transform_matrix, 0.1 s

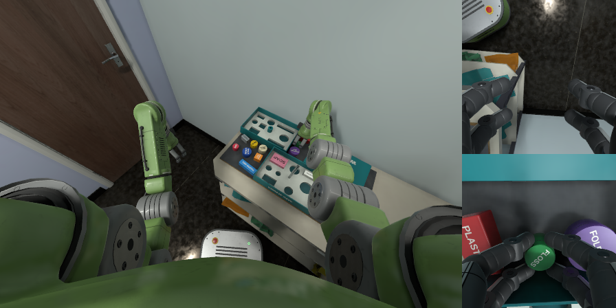R 654 -356 48, 0 -1 -100, -82 57 0, 9, tips 19 -12 147, 18 14 147, -18 15 147, -18 -13 147. L 463 297 161, 0 0 -100, 48 88 0, 58, tips 18 37 147, 18 -37 147, -18 -37 147, -18 37 146. Base. Camera 103 4 779, 52 4 -85, 7 -100 0
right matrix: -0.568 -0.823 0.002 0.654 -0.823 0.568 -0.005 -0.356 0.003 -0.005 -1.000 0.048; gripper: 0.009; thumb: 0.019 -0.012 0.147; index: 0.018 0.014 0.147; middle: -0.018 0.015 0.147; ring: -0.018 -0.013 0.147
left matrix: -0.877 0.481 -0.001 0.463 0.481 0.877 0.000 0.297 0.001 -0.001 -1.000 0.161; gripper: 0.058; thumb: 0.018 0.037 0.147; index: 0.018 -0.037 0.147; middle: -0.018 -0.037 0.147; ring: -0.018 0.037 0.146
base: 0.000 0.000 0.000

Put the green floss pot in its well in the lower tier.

right matrix: -0.568 -0.823 0.002 0.653 -0.823 0.568 -0.005 -0.356 0.004 -0.004 -1.000 0.050; gripper: 0.000; thumb: 0.019 -0.001 0.142; index: 0.018 -0.001 0.141; middle: -0.018 0.000 0.141; ring: -0.018 0.000 0.141
